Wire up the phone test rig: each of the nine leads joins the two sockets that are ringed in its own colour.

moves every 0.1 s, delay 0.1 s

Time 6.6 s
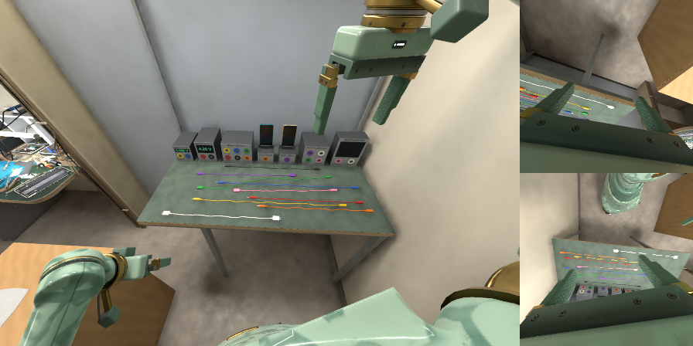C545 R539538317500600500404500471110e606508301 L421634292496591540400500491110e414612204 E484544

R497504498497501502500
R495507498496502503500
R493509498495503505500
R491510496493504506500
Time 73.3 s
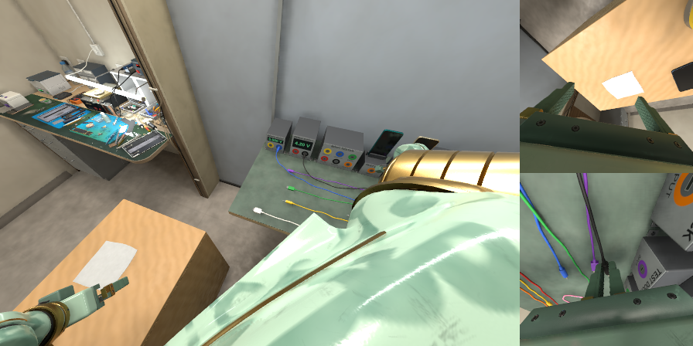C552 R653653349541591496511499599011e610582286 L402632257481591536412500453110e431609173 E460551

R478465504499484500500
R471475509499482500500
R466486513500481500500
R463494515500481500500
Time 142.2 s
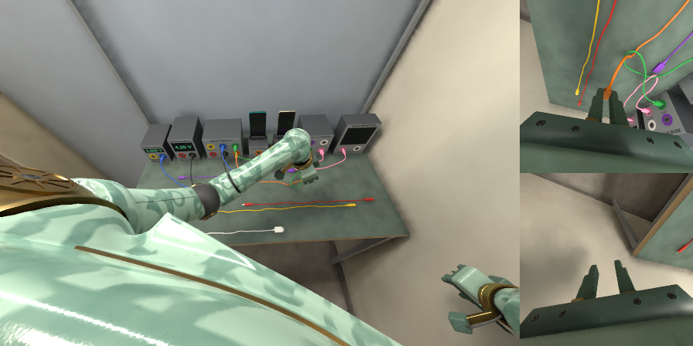C555 R625631254533591523443500582030e590600174 L546636339540591510475500597012e464602299 E527554

L477500519500481500500
L478500519500481500500
L477500520500481501500
L476501519500480501500
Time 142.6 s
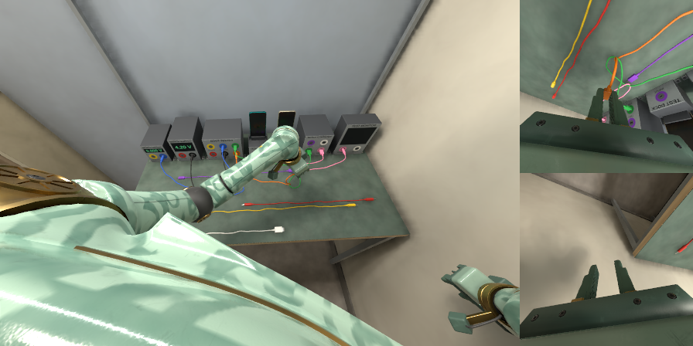C555 R625631254533591523443500582030e590600174 L537636347536591521449500586012e460603298 E527554

L476500519500481500500
L477500519500481500500
L477500519500481500500
L477500518500480500500
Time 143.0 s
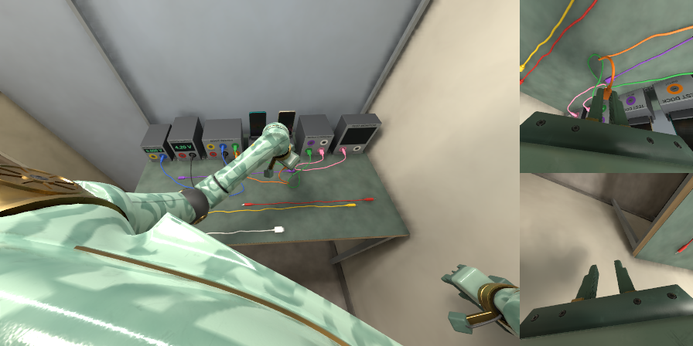C555 R625631254533591523443500582030e590600174 L527636356528591529427500569012e457604297 E527554

L476500518500480500500
L476500518500481500500
L476500519500481500500
L477502518500481501500
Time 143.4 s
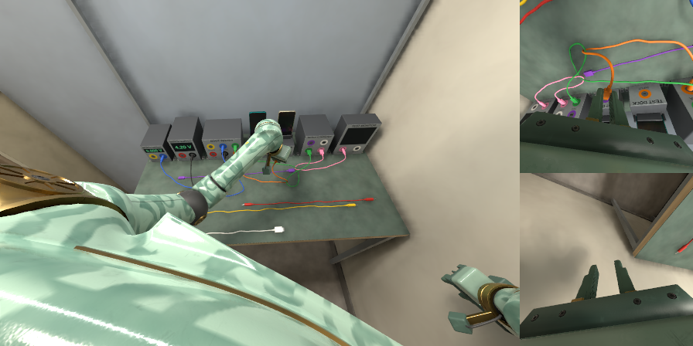C555 R625631254533591523443500582030e590600174 L517636363519591536411501546012e456605296 E527554

L478504518500481501500
L479510518500481500500
L481517517500481500500
L486527514500483500500
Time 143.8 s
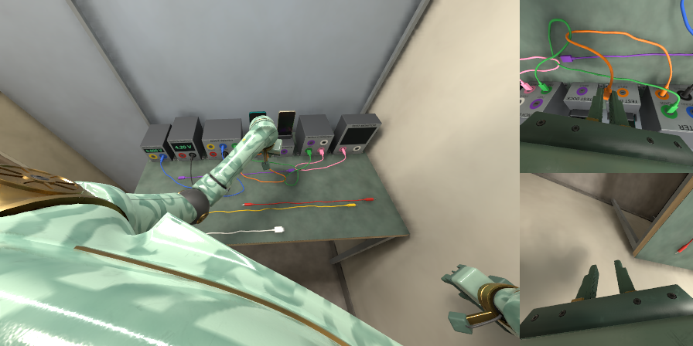C555 R625631254533591523443500582030e590600174 L508638371508591540402500519012e457604297 E527554

L493533512501487500500
L497534511501490500500
L498528510500493500500
L499516508500496500500
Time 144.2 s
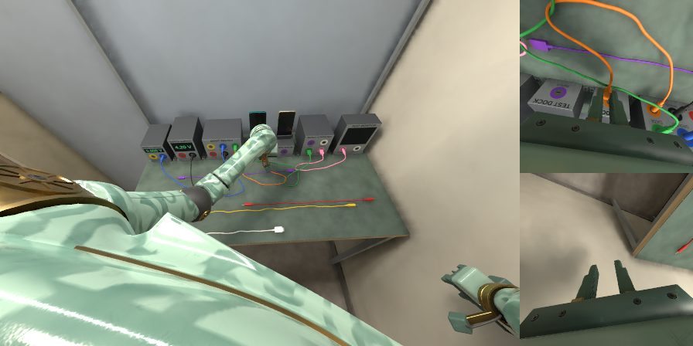C555 R625631254534591523443500582030e590600174 L504651377499591541400500498012e459603299 E527554

L500506505
L501500502
hold
hold
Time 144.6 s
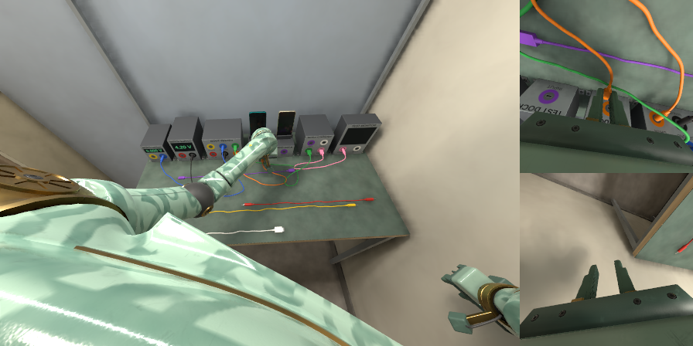C555 R625631254534591523443500582030e590600174 L503655379498591541400500495012e460602300 E527554

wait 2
L497499501501500500500
L494499503503499500500
L492498504503499500500
L492498503503499501500
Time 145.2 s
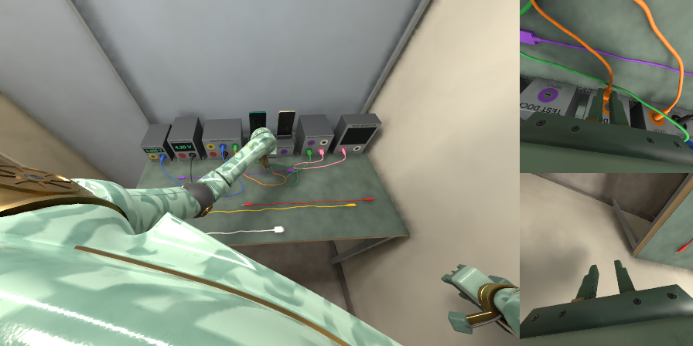C555 R625631254533591523443500582030e590600174 L502655380498591542400500494012e459602300 E527554

L495499502502499501500
hold
hold
hold
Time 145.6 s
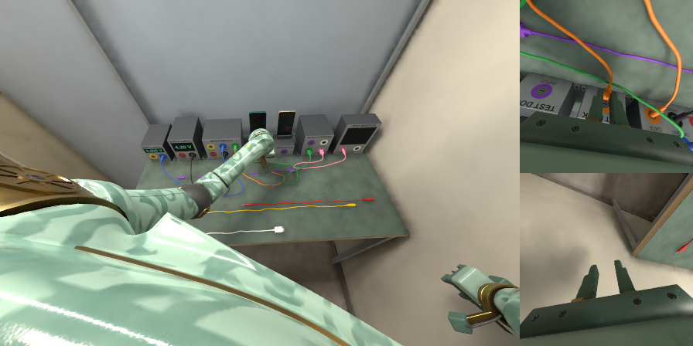C555 R625631254533591523443500582030e590600174 L500655381496589545400500493012e458602300 E527554

hold
L498499502502500500500
L497498504504501500500
L496498505504501500500
L497499506503501500500
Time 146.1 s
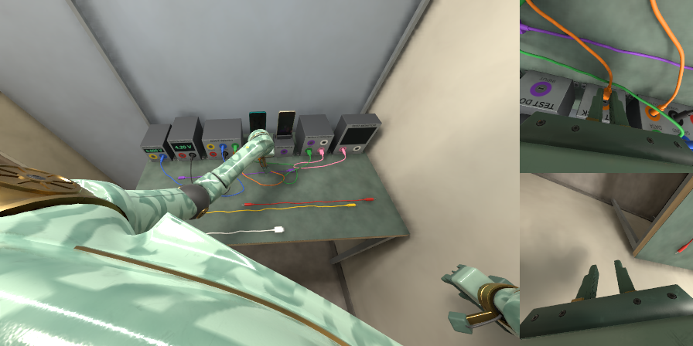C555 R625631254533591523443500582030e590600174 L500654382497588548400500494012e457603300 E527554

L498500507
L499500506
L499499506
L499499506
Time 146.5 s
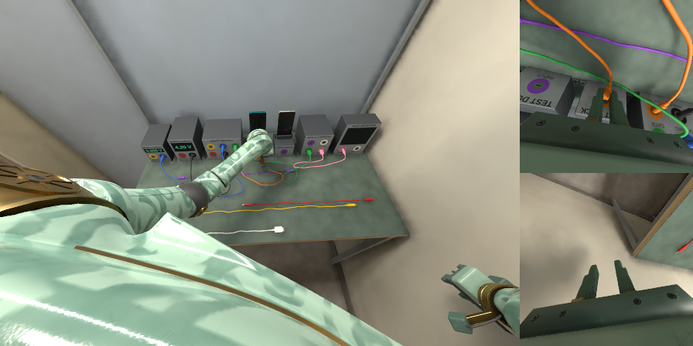C555 R625631254533591523443500582030e590600175 L499654384497587549400500494012e456602301 E527554

L499500506
hold
hold
hold
L499500507
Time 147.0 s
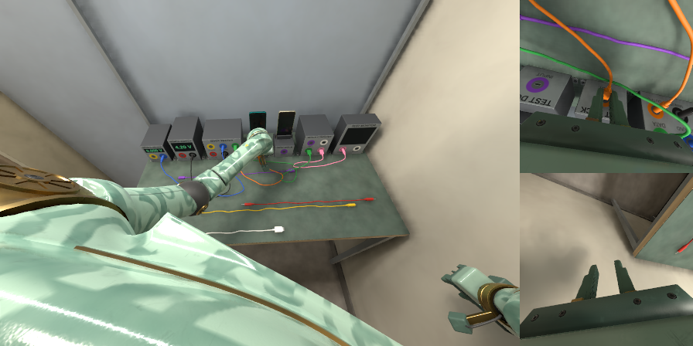C555 R625631254533591523443500582030e590600175 L499654385497587549400500494012e457601302 E527554

L499501510
L499501509
L499501509
hold
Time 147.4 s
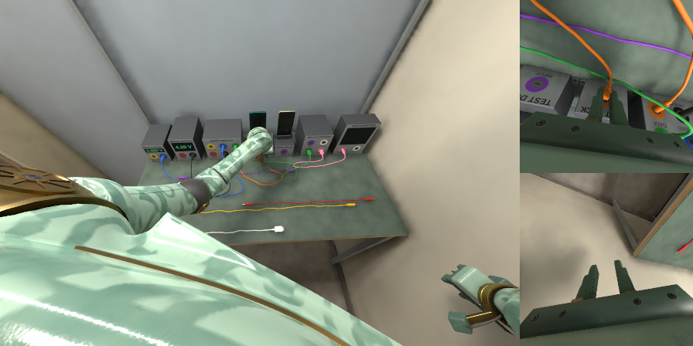C555 R625631255534591523443500582030e590600175 L499654386497587548400500494012e458601303 E527554

hold
L500500503
L500499499
L500499498
L500499498
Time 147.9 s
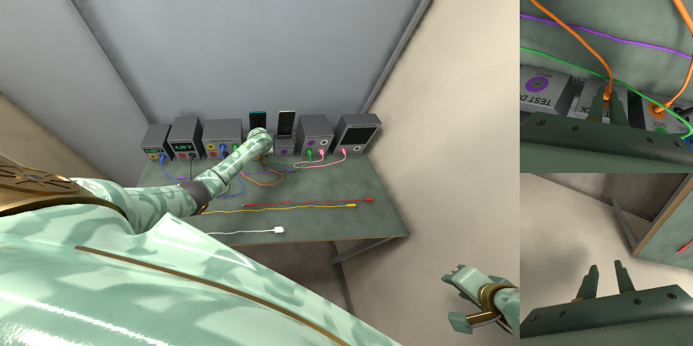C555 R625631254533591523443500582030e590600174 L499654385497587549400500494012e457601301 E527554

hold
hold
L500499498500500500514
hold
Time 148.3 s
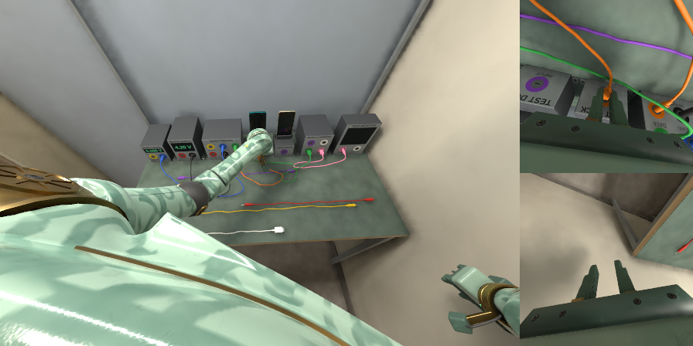C555 R625631254533591523443500582030e590600174 L499654385497587550400500494013e457602301 E527554

hold
hold
hold
Re508494496
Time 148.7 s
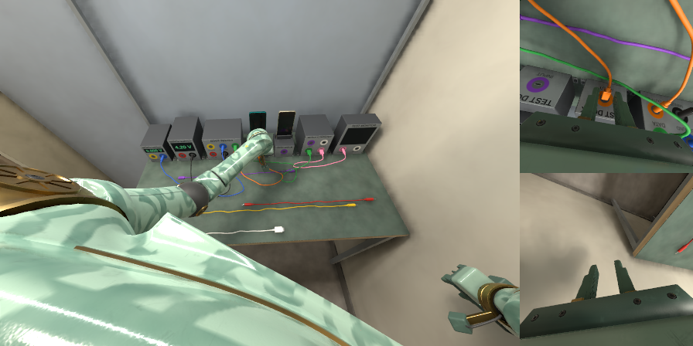C555 R625631254533591523443500582030e590600174 L499654385497587550400500494026e457602301 E527554

Re516488493
Re519485492 Le498499503
R495501506500502500500 L500493496
R487501515500506500500e493514522 L500482490
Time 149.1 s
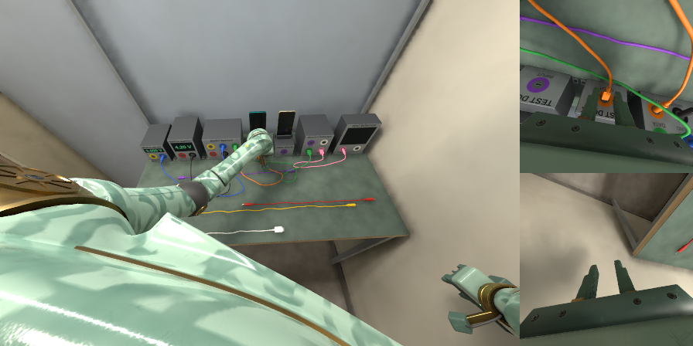C555 R625631254534591523443500582030e595596172 L499654385497587550400500494026e456602301 E527554

R478502526500511500500 L500475484
R471503535500514500500 L500472481
R468504541500516500500 L501470477
R467503542500516500500 L501469474
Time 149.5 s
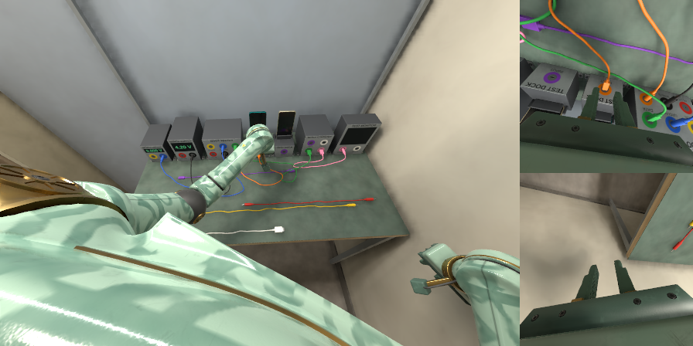C555 R615632266537591517458500591030e589605187 L499643378497587550400500495026e455604297 E527554

R467503542500516500500 L500477479500499500500
R466503541501516500500 L500489489
R466503541501515500500e465502551
R466503542500515500500e468496549
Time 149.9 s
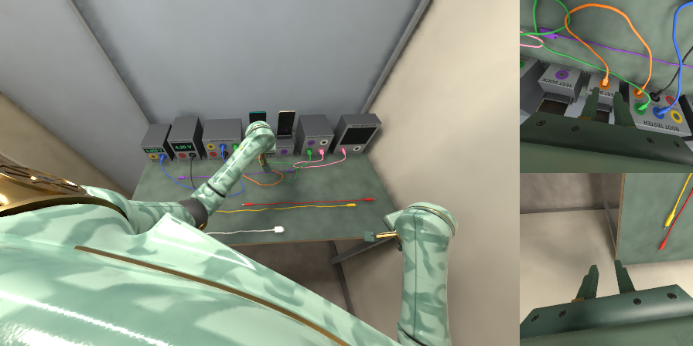C555 R601634284539592508480500598030e573612212 L500635371497587550400500494026e457607291 E527554

R467503541500516500500e470492548
R467503540501516500500e472488545
R470503537501514500500e480486539
R475502530501511500500e492486531
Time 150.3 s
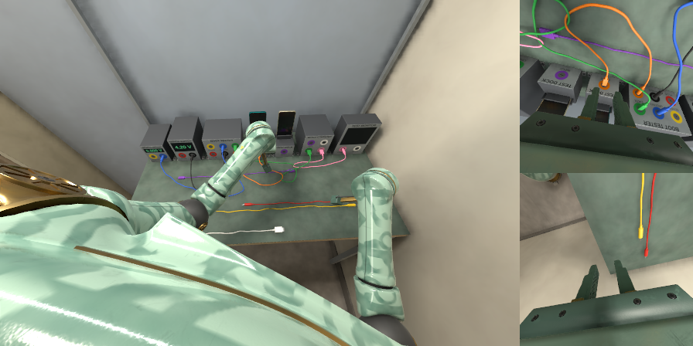C555 R587635301540591498503500600030e559609232 L500635371497587550400500494026e457607291 E527554

R484502519500508500500e500490520
R493501508
hold
hold
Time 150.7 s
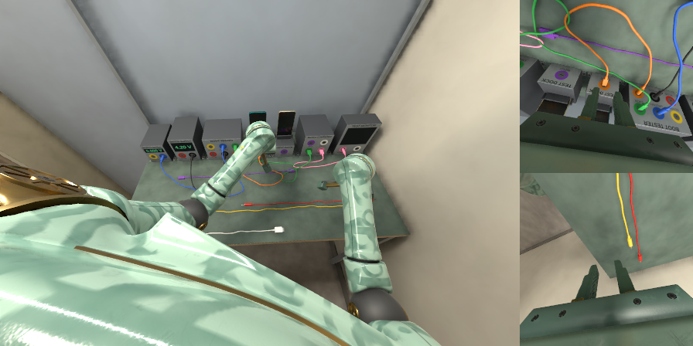C555 R581636308540591494512501599030e557605242 L500636371497587550400500494026e457607291 E527554

hold
hold
hold
Re508501499
R500500499e515500499
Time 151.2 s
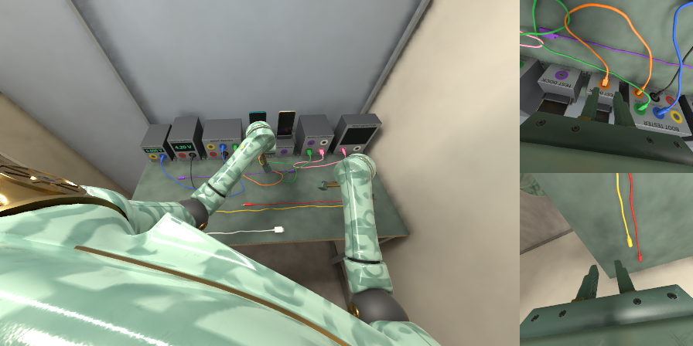C555 R581636308540591495512500599030e557605242 L500636371497587550400500494026e457607291 E527554

Re516499499 L500499500
hold
hold
hold
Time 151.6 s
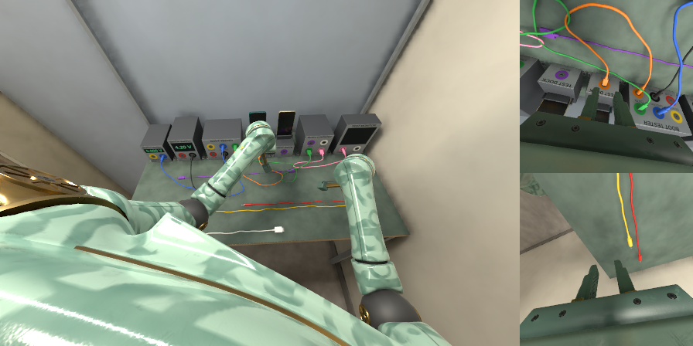C555 R581636308540591495512500599030e563605241 L500635371497587550400500494026e457607291 E527554

B499501500
B495504503
B489510507
B483516511
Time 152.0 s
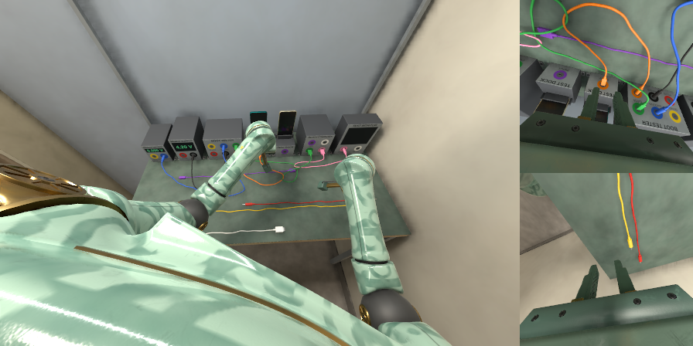C555 R581636308540592495512500599030e562605241 L500636371497587550400500494026e457607291 E527554

B477522514
B472526517
B468529519
B465531521
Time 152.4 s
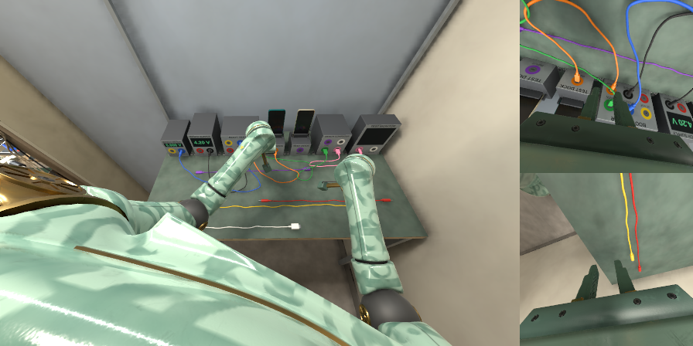C555 R581636308540591495512500599030e565605242 L500636371497587550400500494026e459607292 E527554

B464532522
B464532522
B466531520
B469528519
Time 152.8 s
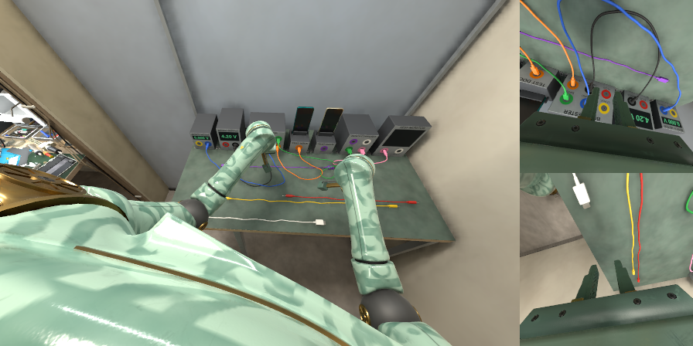C555 R581636308540591495512500599030e565605242 L500635371497587550400500494026e460607292 E527554

B473525517
B478520514
B484515509
B491508505
